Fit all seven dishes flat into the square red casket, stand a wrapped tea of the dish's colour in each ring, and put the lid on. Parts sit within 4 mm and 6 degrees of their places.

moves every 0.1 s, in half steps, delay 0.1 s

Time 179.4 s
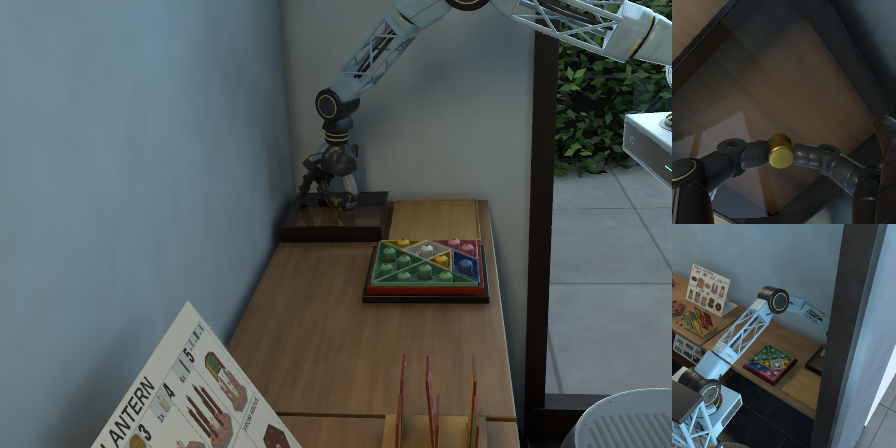C522 R488674722492599511441486579019t500475657i530602673m500517659r470606672e566533660

R500490500
R500478500
R501454497
R502428495
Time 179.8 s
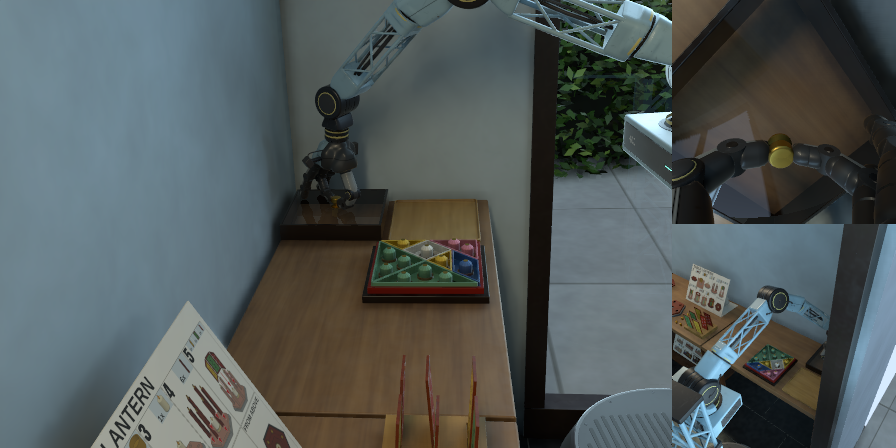C522 R488670721492599511441486579019t500475658i530595676m500517659r470605672e567531659

R508416485
R518424467
R532450441
R543474418e525444440
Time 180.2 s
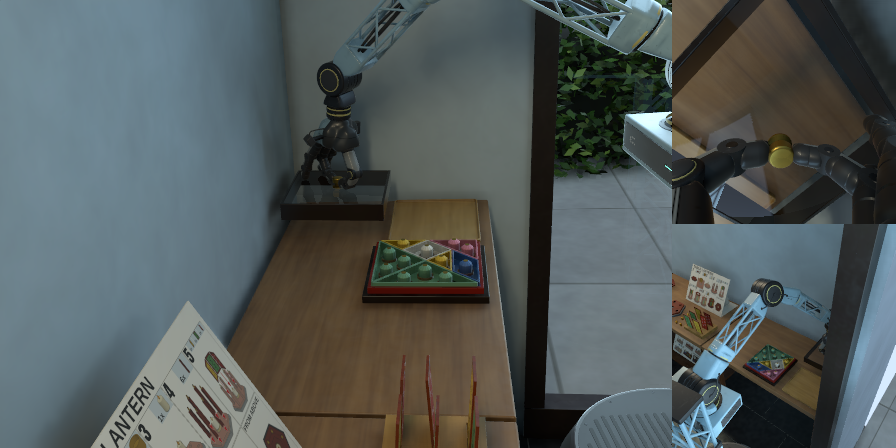C522 R491657717491599511441486579019t500475658i530595676m500517659r470605672e571522655

R552490403e524448434
R554496398499500498500e525452435
R555498397
R555498397
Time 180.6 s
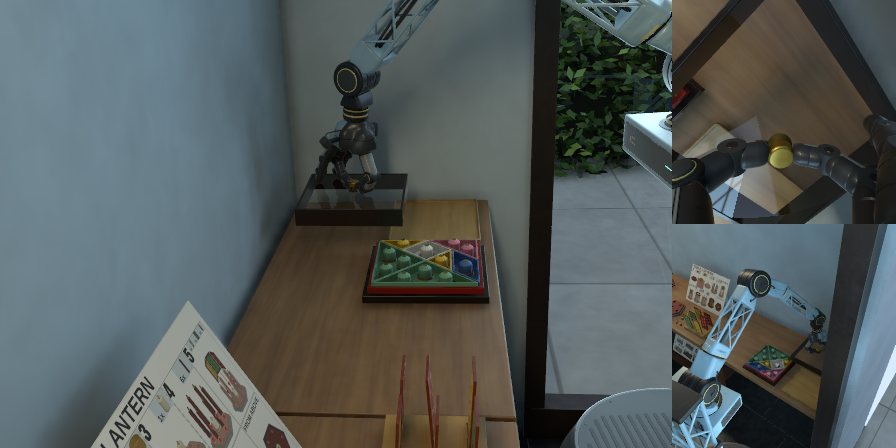C522 R503655695491599511441486579019t500475658i530595676m500517659r470605672e578508640

R555498395
R555496397
R555498397
R555498397498500496500
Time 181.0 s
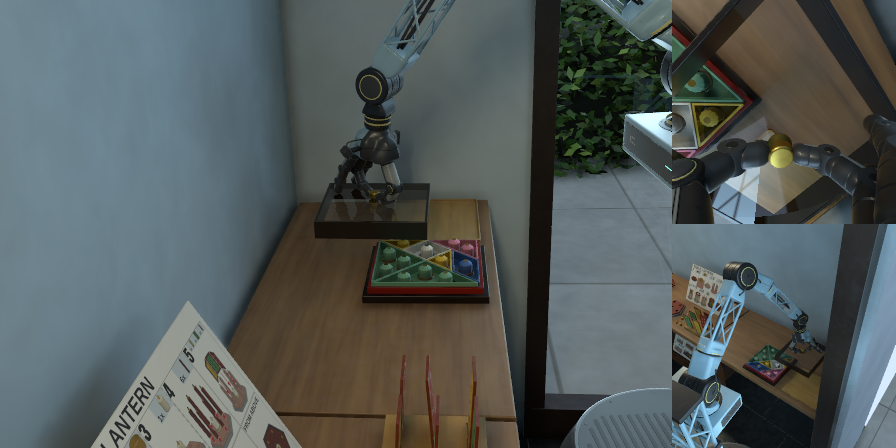C522 R513655676491599511441486579019t500475658i530595676m500517659r470605672e583501630

R555498397
R554496398
R554496398
R553498396
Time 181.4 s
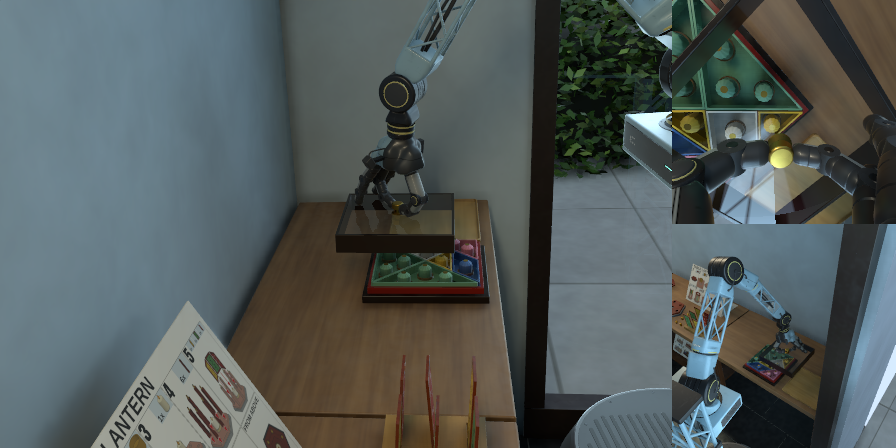C522 R525655655492599511441487580019t500475658i530595676m500517659r470605672e591495618

R551502406
R544506420497500499500
R531516444
R516528468
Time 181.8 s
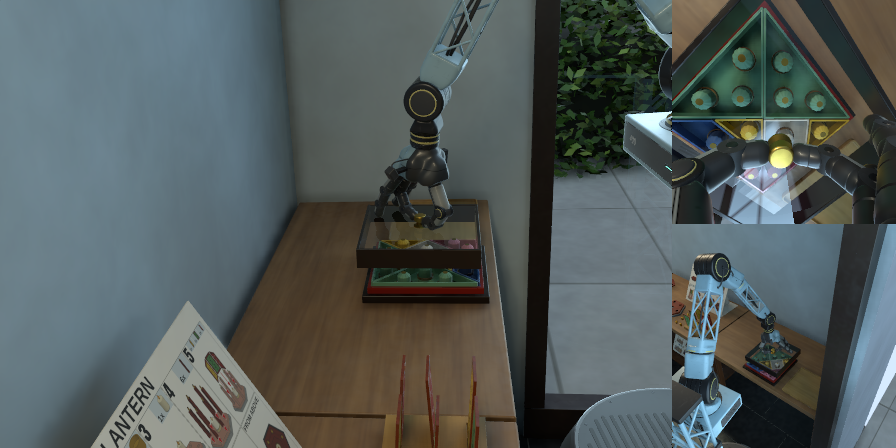C522 R535657636492599510441487580019t500475658i530595676m500517659r470605672e598491606

R507532488
R503526496
R501512502
R500504500
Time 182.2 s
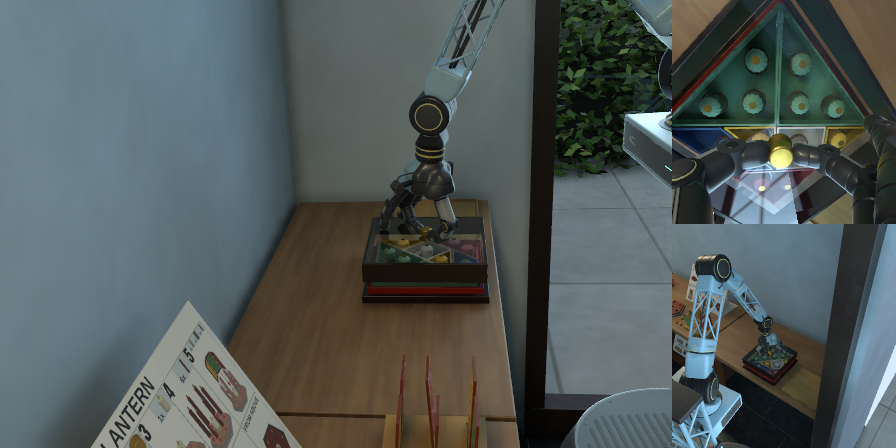C522 R536662634493599510441488580019t500475658i530595676m500517659r470605672e595494606

hold
hold
hold
R500500500
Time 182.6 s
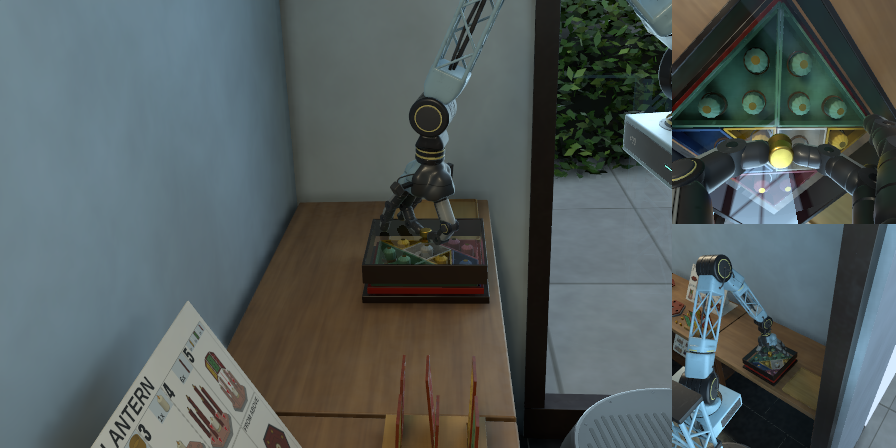C522 R536663634493599510441488580019t500475658i530595676m500517659r470605672e594494606

R501504502
R503508501
R503510501
R500510500
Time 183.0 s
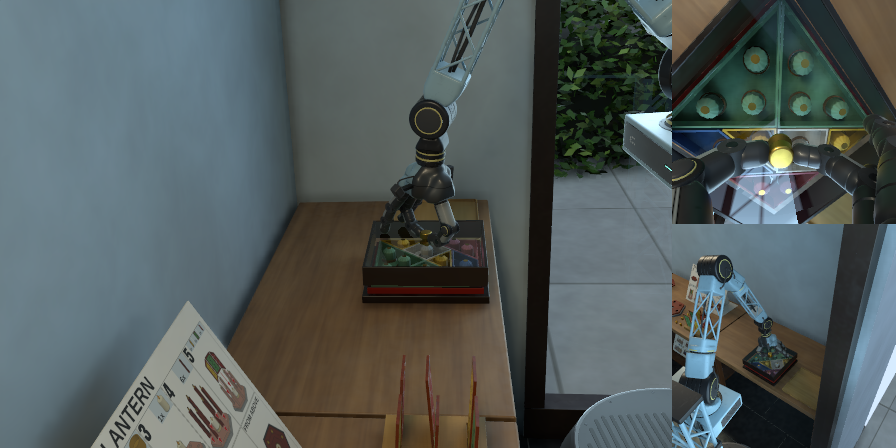C522 R536664634493599510441488580019t500475658i530595676m500517659r470605672e594495606

R500508500
R500508500
R503510501
R501510502
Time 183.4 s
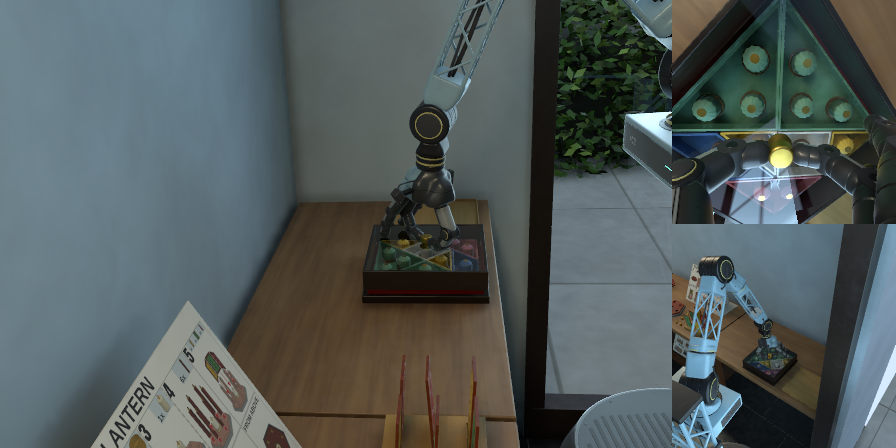C522 R536667634493599510441488580019t500475658i530595676m500517659r470605672e592496607

R500510500
R500508500
R500508500
hold
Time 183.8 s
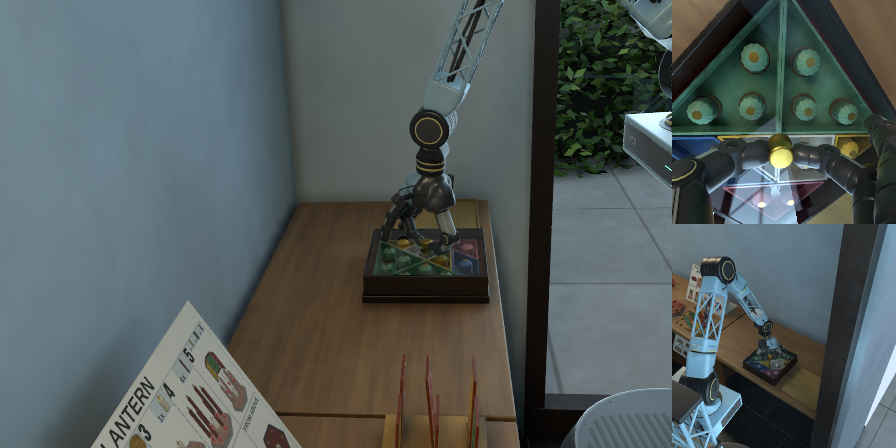C522 R536669634493599510441488580019t500475658i530595676m500517659r470605672e590498607

hold
R500498500
hold
hold
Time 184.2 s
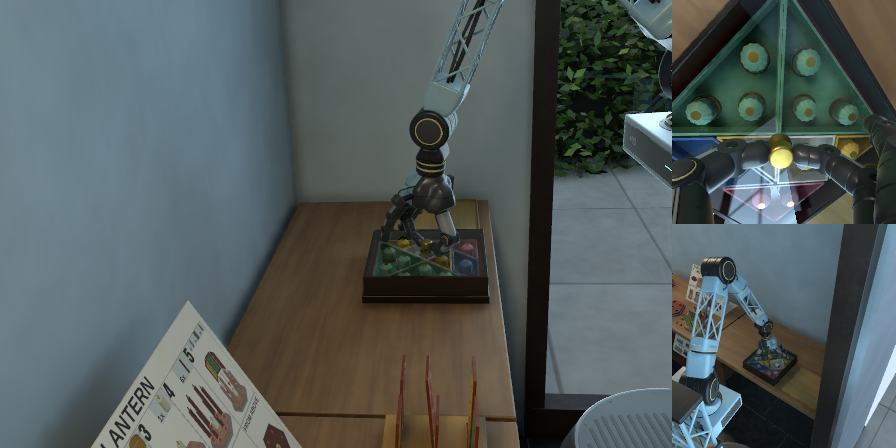C522 R536670634493599510441488580019t500475657i530595676m500517659r470605672e590498607

hold
hold
hold
Rt500507497m500488495r500501499
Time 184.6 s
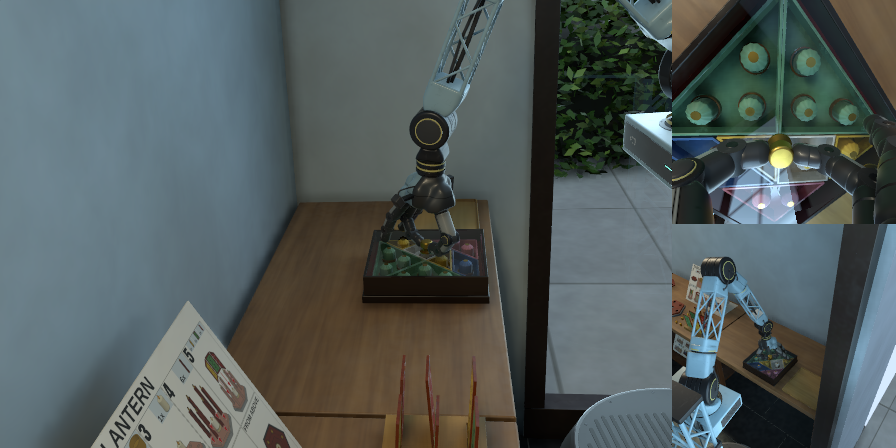C522 R536670634493599510441488580019t500475657i530595676m500517659r470605672e590498607

Rt500501500m500498500r500501500
Rt500499500m500499500r500501500
Rm500500499
Rt500499499m500500499
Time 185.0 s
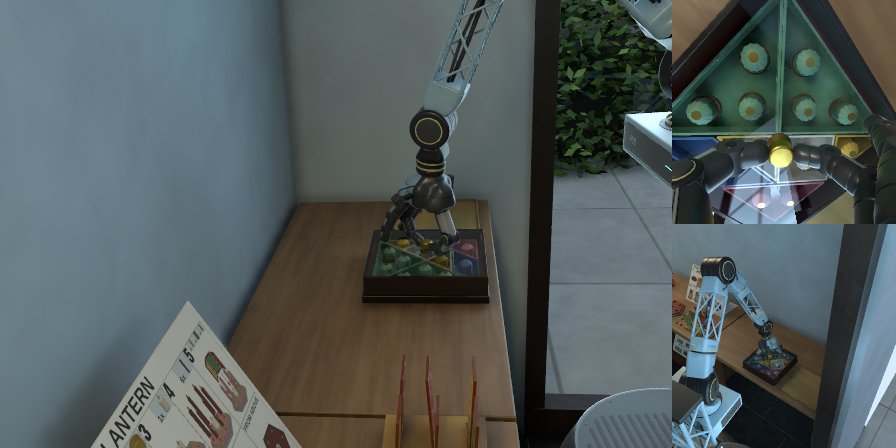C522 R536669634493599510441488580022t500473658i530595676m500518660r470606672e590498607

R500498500m500501499
R500492500t500496499m500504499
R500482500t500492501i500514492m500511499r500509494
R500462500t500490500i500517491m500513500r500510493
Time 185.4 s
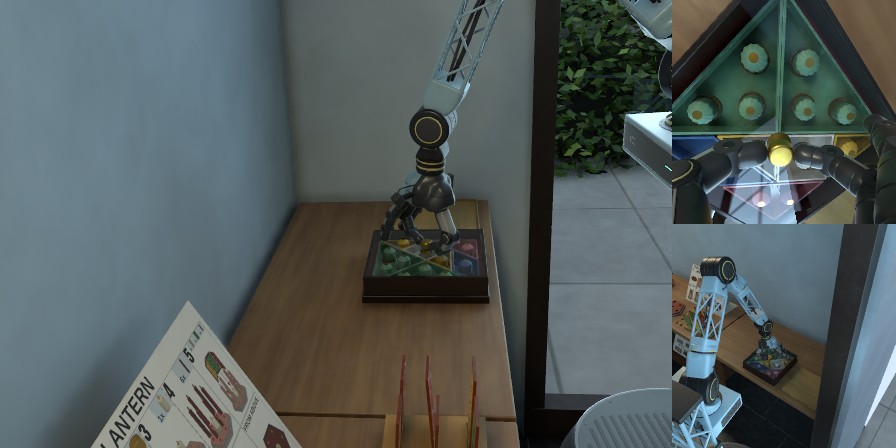C522 R536668634493599510441488580027t500471657i530596676m500521659r470605673e590498607

R500444500t500493501i500517490r500515488
R502426499t500498501i500515490m500505501r500511491
R500416500t500501500i500513490r500508493
R500418500r500506496
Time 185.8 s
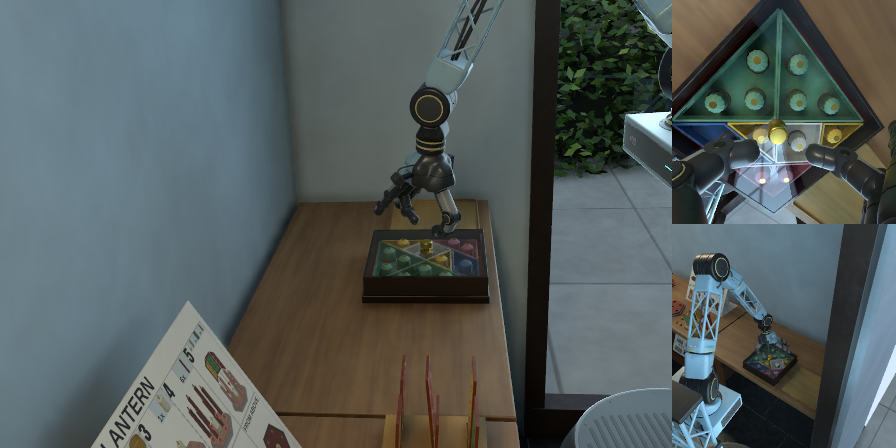C522 R536656634492599509441488580046t500463658i530618663m500532660r470615665e598491606

R500432500
R500452500i500503497r500505496
R500470500r500507494
R500486500i500504496
